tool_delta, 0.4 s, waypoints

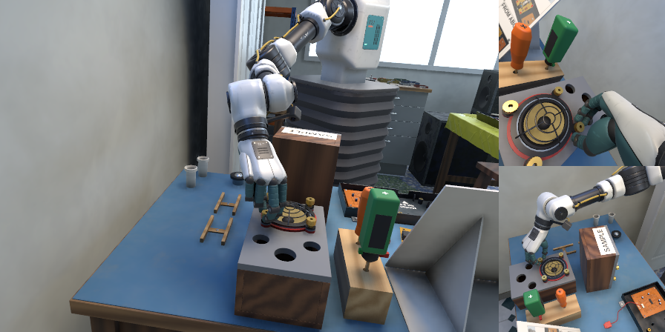R 55 317 578, 0 100 0, 37 0 -93, 18, tips 15 30 124, 24 63 126, 6 64 125, -10 40 66, -21 39 59. Base. Camera 456, 2 36 93, 100 -7 0

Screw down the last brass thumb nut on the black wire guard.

R500500500500500525482t501510497i499494498m500495498r500500497l500500498 B500500500
